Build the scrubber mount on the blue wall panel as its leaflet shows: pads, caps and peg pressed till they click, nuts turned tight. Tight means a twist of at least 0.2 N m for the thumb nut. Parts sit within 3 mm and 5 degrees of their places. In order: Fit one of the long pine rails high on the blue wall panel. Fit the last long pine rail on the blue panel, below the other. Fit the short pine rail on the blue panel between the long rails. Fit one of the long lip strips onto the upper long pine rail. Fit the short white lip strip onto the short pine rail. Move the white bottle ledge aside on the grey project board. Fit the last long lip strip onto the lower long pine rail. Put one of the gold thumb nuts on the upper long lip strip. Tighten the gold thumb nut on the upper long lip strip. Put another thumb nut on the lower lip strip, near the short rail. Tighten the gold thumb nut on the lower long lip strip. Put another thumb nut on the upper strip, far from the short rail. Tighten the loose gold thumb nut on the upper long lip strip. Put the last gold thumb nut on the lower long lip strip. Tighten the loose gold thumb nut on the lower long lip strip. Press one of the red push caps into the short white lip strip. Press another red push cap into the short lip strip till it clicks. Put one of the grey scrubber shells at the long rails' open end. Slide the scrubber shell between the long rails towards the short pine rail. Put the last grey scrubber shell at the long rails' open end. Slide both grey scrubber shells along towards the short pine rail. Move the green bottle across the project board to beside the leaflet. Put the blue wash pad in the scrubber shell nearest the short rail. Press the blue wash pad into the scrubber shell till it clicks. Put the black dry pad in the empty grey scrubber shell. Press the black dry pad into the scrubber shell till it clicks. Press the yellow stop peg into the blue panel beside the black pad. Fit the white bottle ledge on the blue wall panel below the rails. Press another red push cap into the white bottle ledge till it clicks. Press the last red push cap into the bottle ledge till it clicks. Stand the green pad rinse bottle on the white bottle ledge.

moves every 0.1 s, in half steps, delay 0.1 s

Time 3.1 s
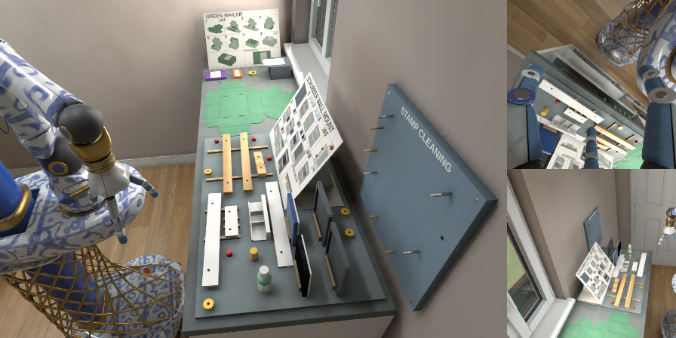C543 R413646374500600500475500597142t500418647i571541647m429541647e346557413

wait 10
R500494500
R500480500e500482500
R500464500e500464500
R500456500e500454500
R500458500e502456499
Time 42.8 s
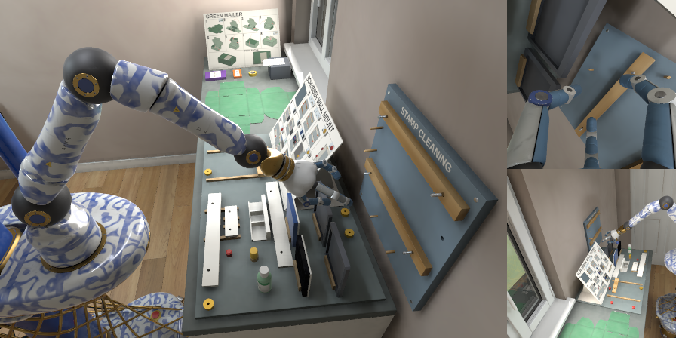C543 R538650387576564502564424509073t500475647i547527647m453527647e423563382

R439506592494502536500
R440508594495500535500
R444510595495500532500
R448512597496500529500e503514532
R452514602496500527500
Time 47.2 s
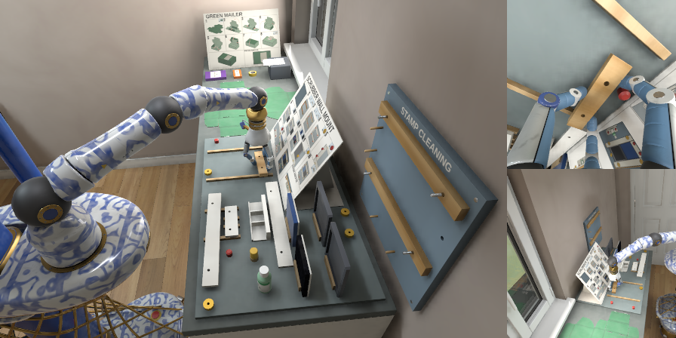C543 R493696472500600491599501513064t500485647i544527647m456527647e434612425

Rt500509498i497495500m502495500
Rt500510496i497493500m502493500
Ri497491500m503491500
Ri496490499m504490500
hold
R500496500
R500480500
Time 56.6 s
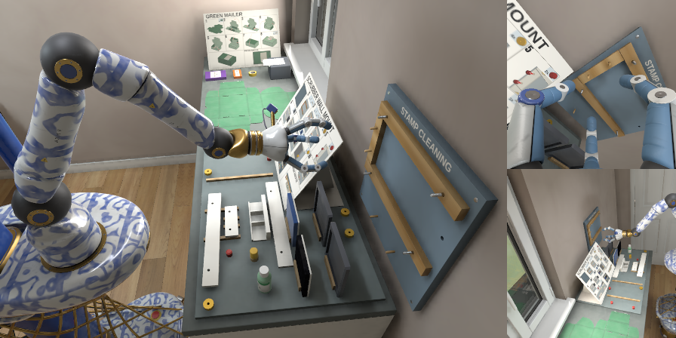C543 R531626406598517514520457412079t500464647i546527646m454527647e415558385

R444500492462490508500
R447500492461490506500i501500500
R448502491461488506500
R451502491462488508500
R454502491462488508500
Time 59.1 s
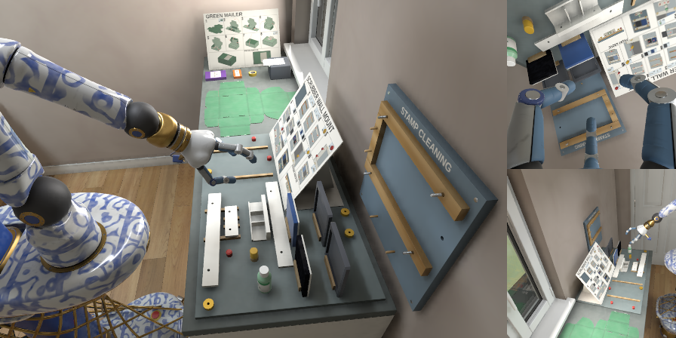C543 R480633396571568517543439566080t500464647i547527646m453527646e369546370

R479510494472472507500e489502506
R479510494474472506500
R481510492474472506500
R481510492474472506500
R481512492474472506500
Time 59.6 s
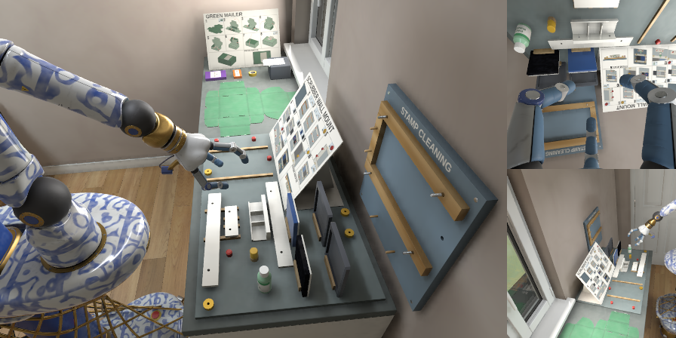C543 R474636394563576517525460588080t500464647i547527646m453527646e366546370

R482512494474470506500
R484512493475470508500
R484512493475470508500
R484514493478470508500
R484514493478468508500
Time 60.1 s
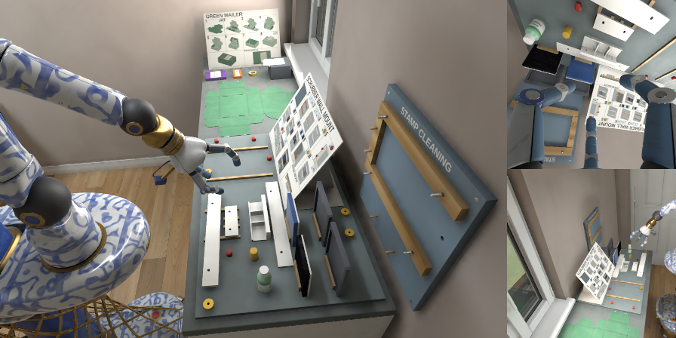C543 R469639392553584515498484599080t500464647i547527646m453527646e366546370

R485516494478468508500
R485516494479468507500
R485518494479468507500
R486518493481468508500
R488518495481466508500
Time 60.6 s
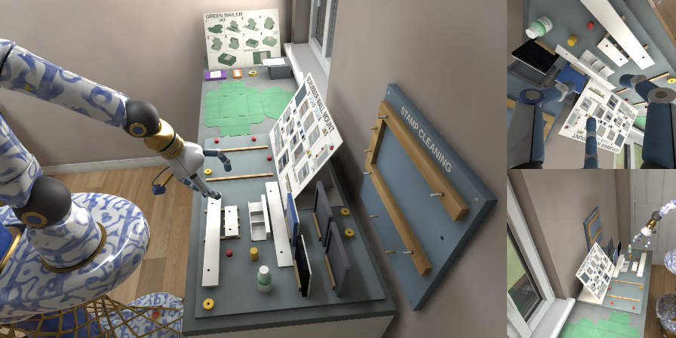C543 R464644391543590513468502595080t500464647i547527646m453527646e369546369

R489518496481466508500
R488522495481466508500
R489522493484466508500
R489524493484466508500
R491524495484466508500
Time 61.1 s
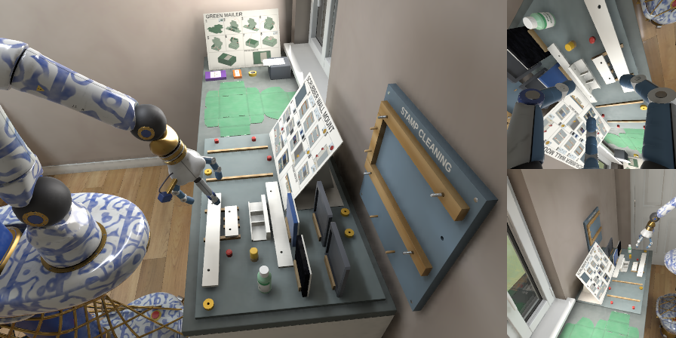C543 R461649389533594510442512581080t500464647i547527646m453527646e373546369

R489526496486464509500
R489528496486464509500
R491530495486464509500
R493532495488464510500
R493534495488464510500
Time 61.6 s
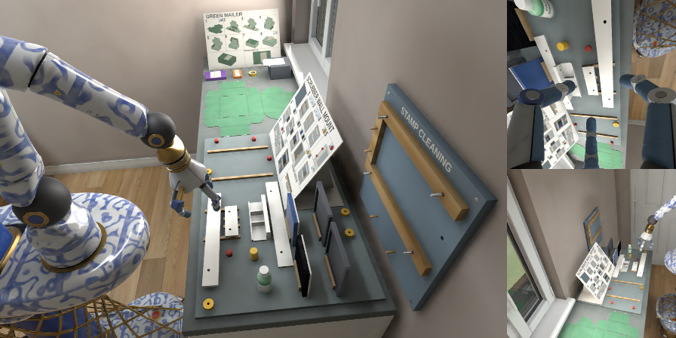C543 R458658388522597507416515552080t500464647i547527646m453527646e382546371

R493536495488464510500
R495538497490464510500
R495542497490464510500
R497548497492464509500
R497554497492464509500
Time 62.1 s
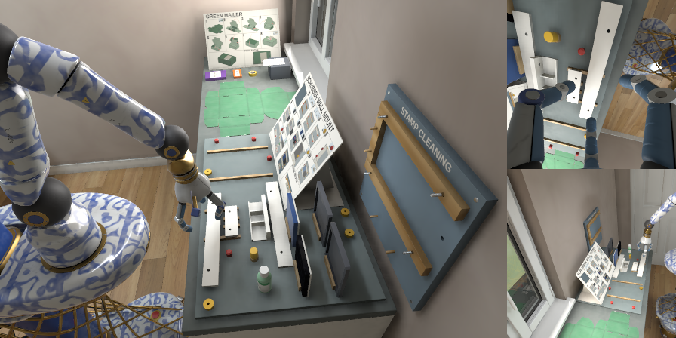C543 R457668387512599504403510523080t500464647i547527646m453527646e391548373

R499560498493464511500
R499562498493466511500e568524501
R502556499495478507500e560522494
R502546499498488501500e548520492
R500526500500494500500
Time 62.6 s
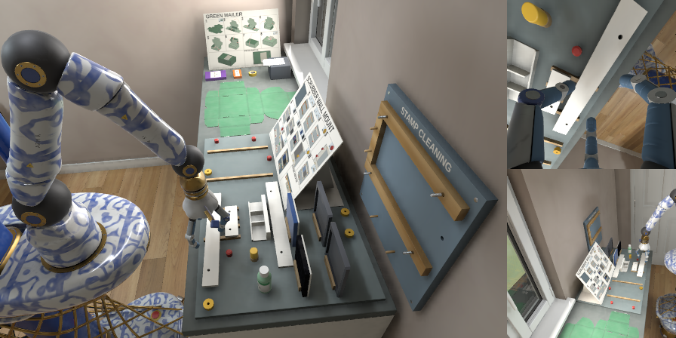C543 R456684386503600500400503495080t500464647i547527646m453527646e410554373

R498508501
hold
hold
R502518499
R503536500e533518493
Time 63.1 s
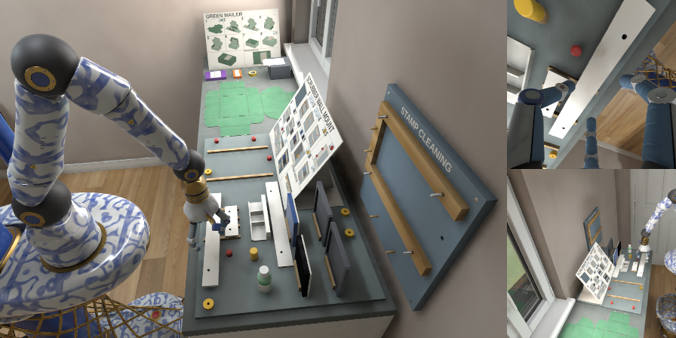C543 R456686386503600500400503494080t500464647i547527646m453527646e411554373

R503540500e538522489
R502532499500502500500e532518492
R500524500e523514497
R501518502e517512499
R501510502
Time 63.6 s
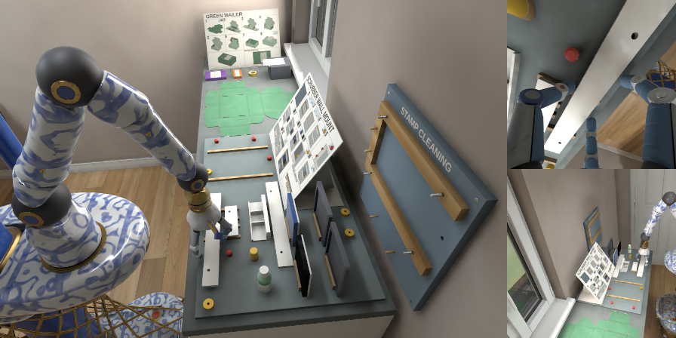C543 R456695386502600500400502495080t500464647i547527646m453527646e419559372

hold
R499500498
R499500498
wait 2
Rt500504502i497498500m503499500
Rt500506501
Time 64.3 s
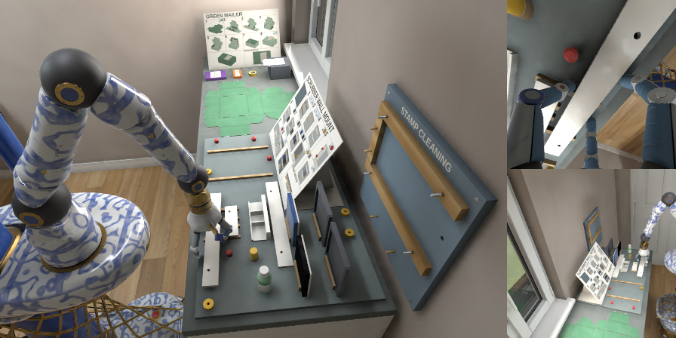C543 R457695386503600500400503495079t500465647i547527646m453527646e420560372

Rt500506501
Rt500508500
Rt500506500i499500500
Rt500506501i498499501
Rt500506501i497498501m501498501
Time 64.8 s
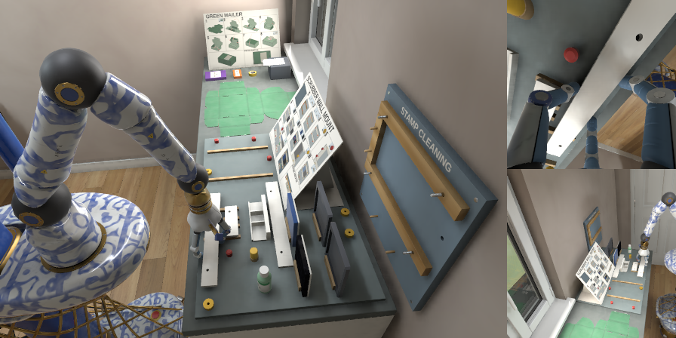C543 R457695386503600500400503495072t500472649i545527647m456527646e420560372

Rt500506500i497497500m502496501
Rt500509499i496495500m503494502
Ri496494499m503493501
Ri497493499m503493500
hold
R500500500
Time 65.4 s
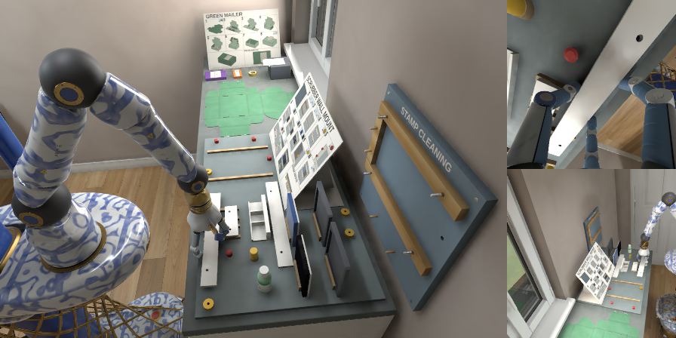C543 R457695386503600500400503495070t500472651i543526647m456526648e420560371

R500490500
R500482500
R500476500
R500478500
R500486500
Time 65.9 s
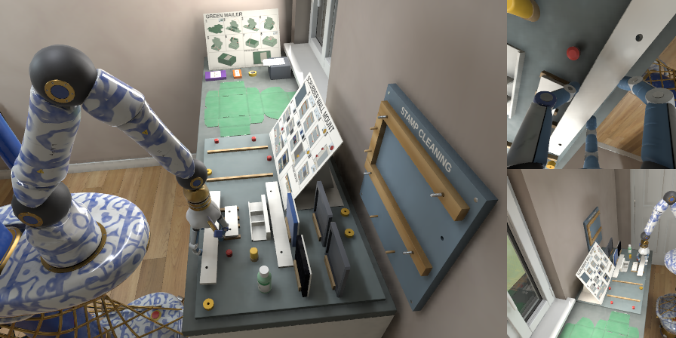C543 R456691386503600500400503495070t500472651i543525646m456525648e417558371

hold
hold
hold
R502476499
R506450498502502499500
R515424496502508496500
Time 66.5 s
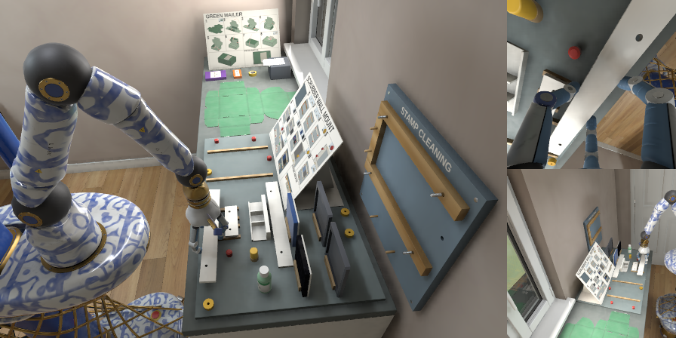C543 R457687386503600500400503496070t500472651i543525646m456525648e412555369

R526408494501514494500
R539400494501520492500
R548402492501524489500
R555408488501530486500
R557418487503534485500
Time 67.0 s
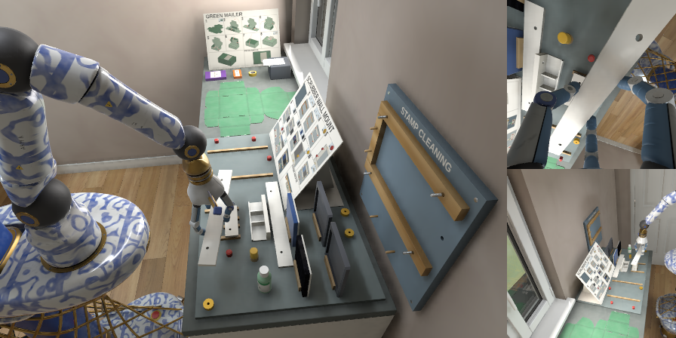C543 R466663385511599500401511512070t500472651i543525646m456525648e397549369

R554428490504536483500
R550436492506534482500
R548444492507534484500
R548450492507534484500
R545456492509534482500
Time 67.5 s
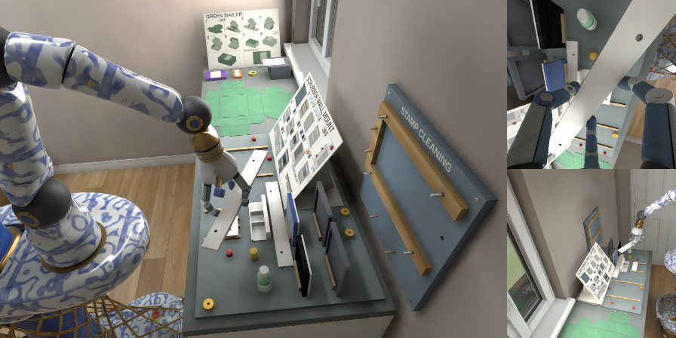C543 R479647382524597499411522540070t500472651i543525646m456525648e393548369

R542458494510534481500
R539460494510534481500
R537464495512532483500
R537468495514532483500
R536470494514532483500
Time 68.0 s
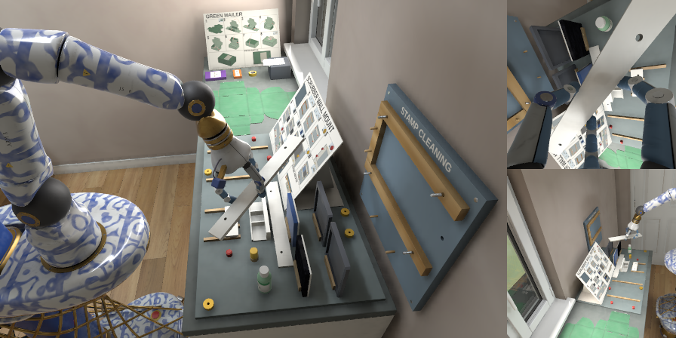C543 R492635380540592498435530570070t500472651i543525646m456525648e391547369

R535470495516530482500
R535472495516530482500
R533474496516530482500
R533476496519530482500
R533476496519528482500
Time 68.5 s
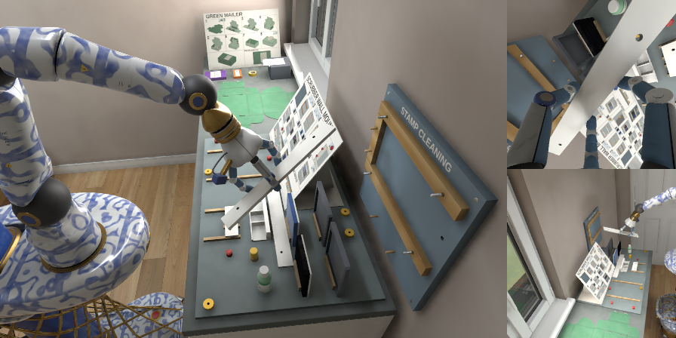C543 R502628379553585498462526589070t500472651i543525646m456525648e392547369

R530476496520528483500
R530478496522528482500
R530480496522526482500
R530480496524524482500
R530480496524526482500
